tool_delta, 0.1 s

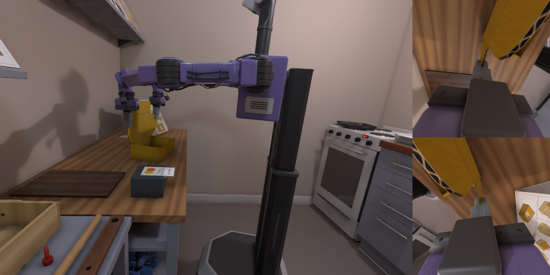R -308 186 1243, -6 99 -13, -92 0 38, 2. L -361 185 938, -1 99 14, 100 0 4, 2. Base. Camera 377, 2 23 97, 100 -7 0

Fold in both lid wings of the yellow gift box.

R504482501494500542498 L504518501506500458498 B500500500
